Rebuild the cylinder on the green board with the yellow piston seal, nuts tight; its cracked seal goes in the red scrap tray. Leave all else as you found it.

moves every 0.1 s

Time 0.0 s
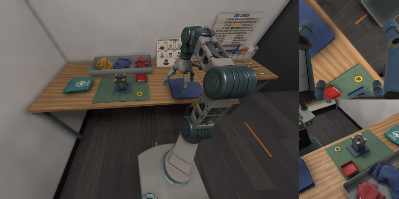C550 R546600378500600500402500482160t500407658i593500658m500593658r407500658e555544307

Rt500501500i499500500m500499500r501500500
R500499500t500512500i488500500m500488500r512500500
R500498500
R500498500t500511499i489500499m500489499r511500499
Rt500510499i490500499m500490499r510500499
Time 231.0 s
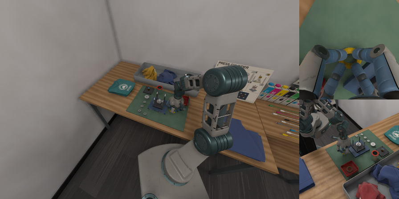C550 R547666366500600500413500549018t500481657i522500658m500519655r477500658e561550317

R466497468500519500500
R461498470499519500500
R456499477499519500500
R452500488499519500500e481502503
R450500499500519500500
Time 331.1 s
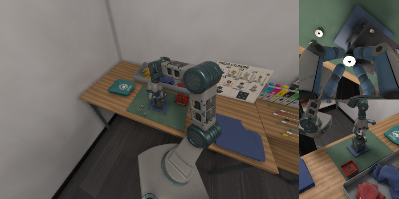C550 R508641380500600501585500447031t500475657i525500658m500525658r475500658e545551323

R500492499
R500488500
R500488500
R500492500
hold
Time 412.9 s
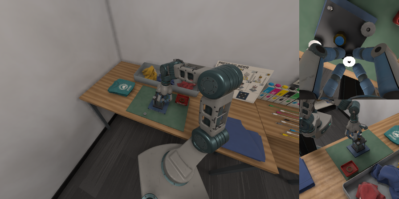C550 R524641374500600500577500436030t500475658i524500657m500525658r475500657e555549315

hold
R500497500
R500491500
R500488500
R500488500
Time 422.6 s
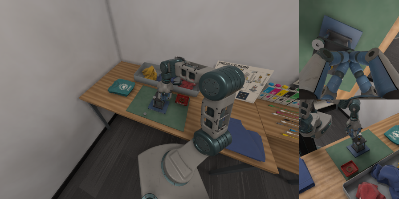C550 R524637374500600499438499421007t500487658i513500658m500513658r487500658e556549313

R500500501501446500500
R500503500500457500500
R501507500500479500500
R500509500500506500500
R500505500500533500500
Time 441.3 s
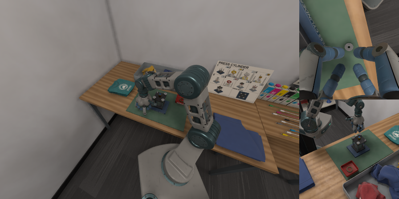C550 R489656361500600500400500494031t500475657i525500658m500525657r475500657e536554320

R500532500
R500531500
R500523499
R500515500
R500509500e498507501
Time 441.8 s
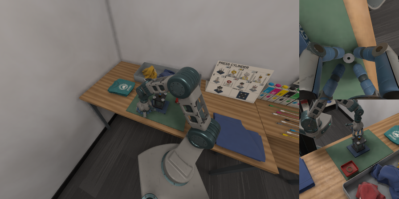C550 R489670361500600500400500494031t500475657i525500658m500525657r475500657e531559325

R500507500
R501504500
hold
hold
hold
Rt500504500i495500500m500495500r504500500
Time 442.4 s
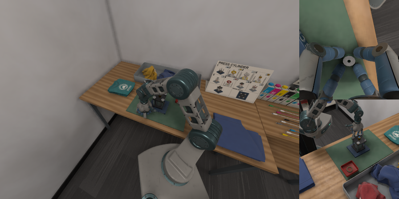C550 R489672361500600500400500494031t500475657i525500658m500525657r475500657e531561325

hold
Rt500504500i495500500m500495500r505500500
Rt500504500i495500500m500495500r505500500
Rt500504500i494500500m500498500r505500500
Rt500501499i496500498m500497498r503500498
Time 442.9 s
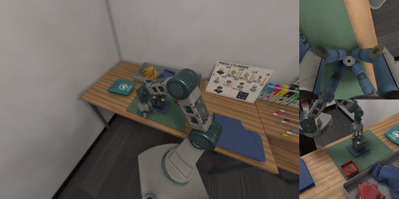C550 R489672361500600500400500494022t500480658i520500658m500520658r480500658e531560325

Rt500505497i490500495m500490495r510500495
Rt500509495i483500491m500483491r516500491
R500497500t500511495i482500490m500482491r518500491
R500491500
R500481500
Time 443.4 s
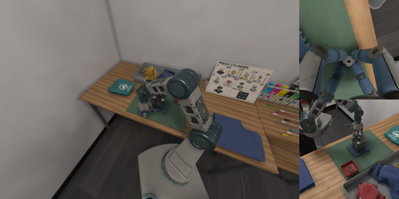C550 R489670361500600500400500494018t500481656i518500657m500518657r481500657e531560324

R500470500
R501458502499496500500r517500491
R504450505499490500500
R507446509500483500500
R508444511500477500500
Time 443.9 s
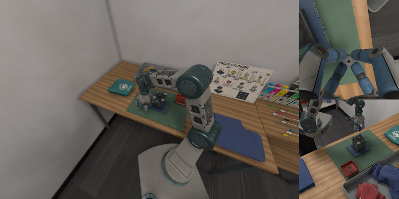C550 R491648363499600500402499480018t500481656i518500657m500518657r481500657e539552319

R513450518500474500500
R520460527500473499500
R526475536500473499500
R530489542500473499500
R533499545500473499500
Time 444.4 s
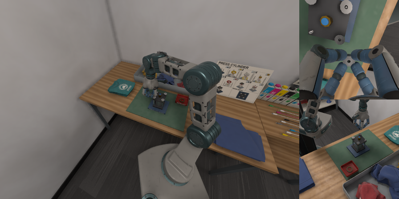C550 R502630379500600500423500437018t500481656i518500657m500518657r481500657e544551322

R533501544500473500500e505513524
R529501538500473500500
R523501529501473500500
R513501519501479500500
R505500508
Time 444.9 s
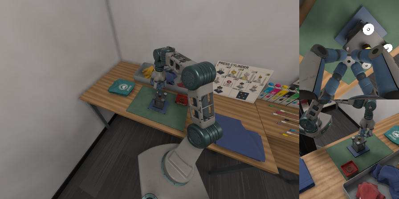C550 R515631396499600499460499408018t500481656i518500657m500518657r481500657e546556332

R501500502
hold
hold
R499510500
R498519499
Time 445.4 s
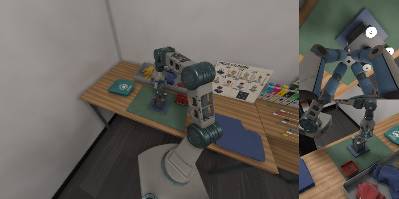C550 R515632397500600500461500408018t500481656i518500657m500518657r481500657e546556333

R498518500
R500512500
R500508500
R500506499
R500505500
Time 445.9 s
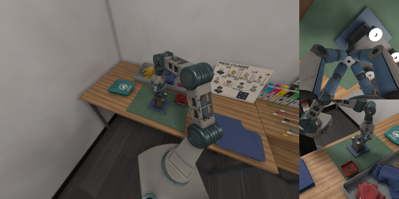C550 R515639397500600500461500408018t500481656i518500657m500518657r481500657e546558333

R500505500
R500505500
R500504500
R500502500
R500501500
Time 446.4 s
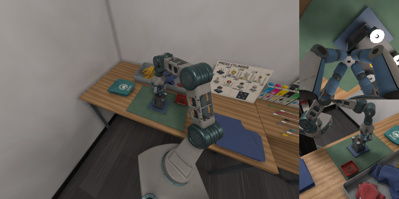C550 R515641397500600500461500408018t500481656i518500657m500518657r481500657e545558334

hold
hold
R500500500500521500500
R500500500500542500500
R500500501500551500500e500500500
R500500501500552500500
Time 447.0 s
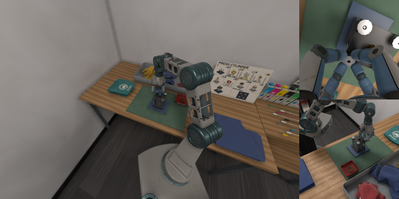C550 R515641397500600500423500437018t500481656i518500657m500518657r481500657e545558334

R500500501500553500500
R500500501500553500500
R500500501500552500500
R500500501500552500500e500501500
R500500501500552500500
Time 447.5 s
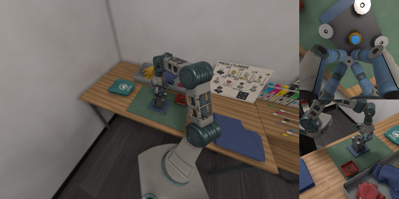C550 R515641397500600500404500528018t500481656i518500657m500518657r481500657e545557334

R500500500500552500500
R500500501500553500500
R501500501500553500500
R501500500500552501500
R501500500500552501500
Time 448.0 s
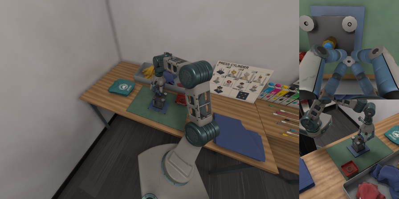C550 R515641397500600500469500595018t500481656i518500657m500518657r481500657e544556334

R501500500500552500500e500501501
R501500500499552500500
R501500500500552500500
R500500500500553500500
R500500500500553500500
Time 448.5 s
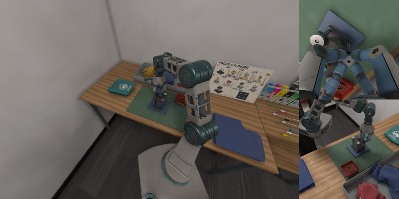C550 R515641397500600500560500580018t500481656i518500657m500518657r481500657e544555334

R500500500500552500500
R500500500500552500500
R500500500500552500500e501500499
R500500500500552500500
R500500500500552500500
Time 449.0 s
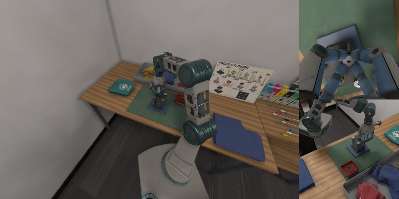C550 R515641397500600500600500496018t500481656i518500657m500518657r481500657e543555334

R500500500500552500500
R500500500501548500500
R500500500501531500500
R500500500500512500500t500509496m499484492
Rm499484492
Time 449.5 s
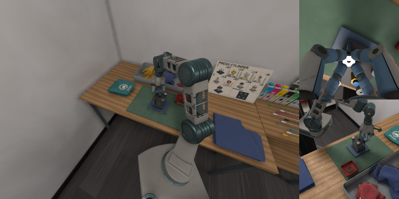C550 R515641397500600500576500435018t500481656i518500657m500518657r481500657e542553334

Ri482500490m499484491
Rm499484492
Rt500505498i491500496m499492496r509500496
Rt500501500i501500500m500500501r501500500
Rt500498500i502500500m500502500r498500500
R500500500t500496500i504500500m500504500r496500500
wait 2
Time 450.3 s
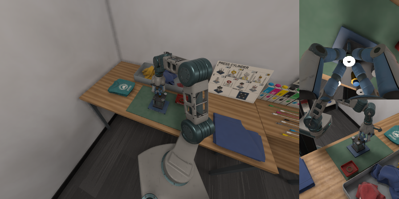C550 R515641397500600500576500435024t500478657i522500657m500522657r478500657e542553334

Rt500499500i503500500m500503500r498500500
Rt500499500r498500500
R500497500t500498500
R500492500t500498501
R500488500
R500488500
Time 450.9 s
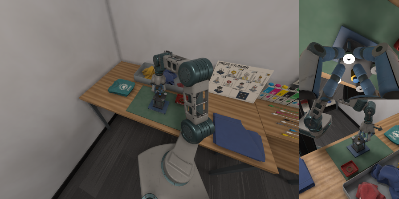C550 R515638397500600500576500435031t500474657i525500657m500525657r475500657e543553333

R500492500
hold
R500499500
hold
hold
R500500500500478500500t500506500i494500500m500495500r505500500
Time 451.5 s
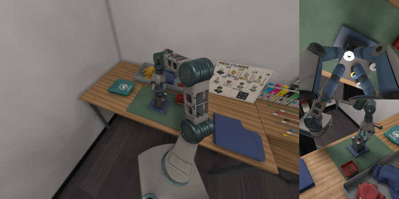C550 R515636397500600500579500438031t500474658i525500657m500525657r475500657e543552333

R500500500500455500500t500512500i488500500m500489500r511500500
R500500500500445500500t500512500m500488500r511500500e504505501
R500500500500444500500t500503499i496500499m500496499r503500499
R501500500500444500500t500507497i490500496m500490496r509500496
R500500500500445500500t500503499i497500499m500498499r502500499
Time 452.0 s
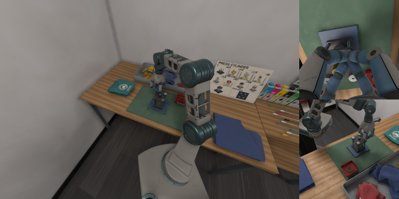C550 R515636397500600500594500533006t500487656i512500656m500512656r487500655e544554333

R499500500500445500500t500507498i492500497m500492497r508500497
R500500500500444500500i494500497
R500500500500444500500t500501499i498500499m500498499r501500500
R500500500500444500500t500499501i501500501m500502501r497500502
R500500500500445500500t500501500i498500500m500499500r501500500e503505500
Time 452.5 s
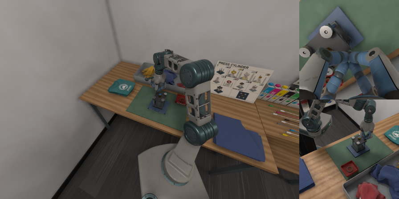C550 R515636397500600500530500595005t500488657i512500656m500512656r487500656e544554333

R500500500500445500500i497500499m500498499
R501500500500444500500t500499500i500500501m500500501r501500501
R500500500500444500500t500499500
R500500500500445500500
R500500500500445500500
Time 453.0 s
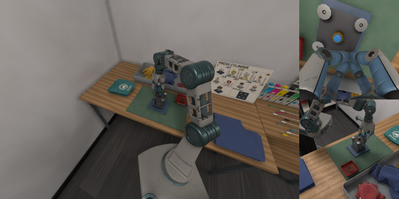C550 R515636397500600500427500568007t500487657i513500658m500513658r487500658e545555333

R500500500500444500500
R499500500500444500500
R499500500501445500500e501504500
R500500500501445500500
R501500499500444500500
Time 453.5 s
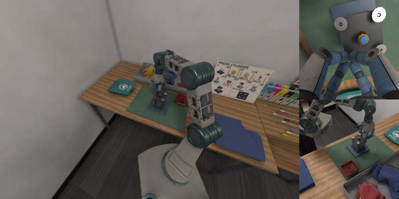C550 R515636397499600500404499473007t500487657i513500658m500513658r487500658e546557333

R500500500500444499500
R500500500500445499500
R500500500500445500500
R500500500500444500500
R500500500501448500500e502504498
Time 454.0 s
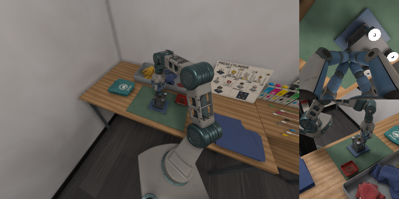C550 R515636397500600500474500404007t500487657i513500658m500513658r487500658e545557333

R500503500501467500500
R501506500500488500500
R500507500
R499507500500504500500
R500504500500523500500
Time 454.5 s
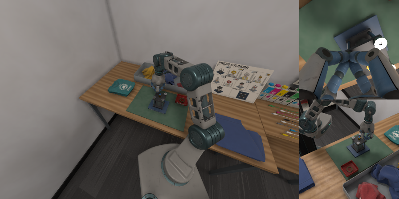C550 R515639397500600500487500401007t500487657i513500658m500513658r487500658e546558333

R500504500500543500500
R500503500500553500500m500499500
R500503500500556500500i500500499
R500503500499556500500
R500503500499556500500
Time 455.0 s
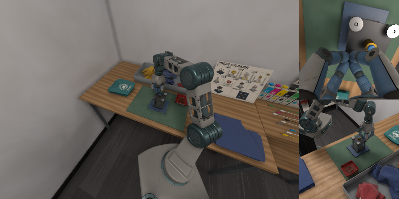C550 R515639397500600500411500454006t500487657i513500657m500512657r487500658e545557333

R500503500500556500500e500502501
R501503500500556500500
R501503500500555500500t500501500
R501503500499556500500
R501503500499556500500
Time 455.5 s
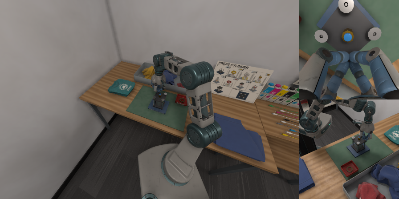C550 R515639397500600500414500551006t500487657i513500657m500512658r488500657e545557333

R501503500499556500500
R500503500500556500500
R500503500500555500500e500501500
R501503500499555500500
R501503500499556501500
